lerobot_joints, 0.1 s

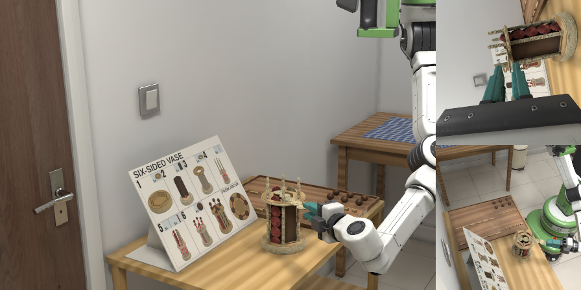R joints -116 41 76 41 -125 -104 30, 526 399 162, 79 -61 -5, -4 3 -100, 17. Torso joints 548. Base. Camera 29 1780 774, 47 -84 -28, -88 -48 -3
{"j1.pos": -115.6, "j2.pos": 41.0, "j3.pos": 76.3, "j4.pos": 41.2, "j5.pos": -125.2, "j6.pos": -103.6, "j7.pos": 29.6, "grip.pos": 18, "t1.pos": 547.9, "forward.pos": 0.0, "left.pos": 0.0, "turn_left.pos": 0.0}

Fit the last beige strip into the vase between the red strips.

{"j1.pos": -114.4, "j2.pos": 39.5, "j3.pos": 75.6, "j4.pos": 40.7, "j5.pos": -126.3, "j6.pos": -103.8, "j7.pos": 29.8, "grip.pos": 18, "t1.pos": 547.8, "forward.pos": 0.0, "left.pos": 0.2, "turn_left.pos": 0.0}
